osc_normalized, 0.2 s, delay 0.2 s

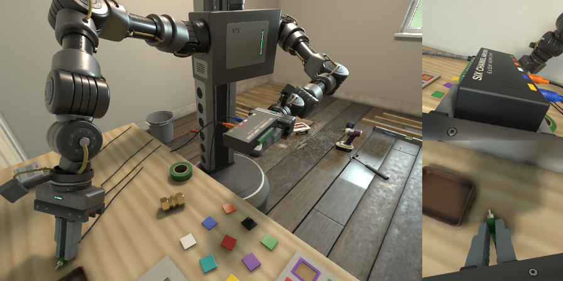R 532 -743 16, 34 -36 -87, -73 -69 0, 10. L 555 -325 128, 34 -94 -1, -94 -34 1, 60. Camera 867 -621 389, -73 43 -53, 52 85 -3

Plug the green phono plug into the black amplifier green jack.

[-0.001, 0.031, 0.092, 0.003, 0.003, 0.020, 1.00, 0.000, 0.000, 0.000, 0.000, 0.000, 0.000, 0.09]
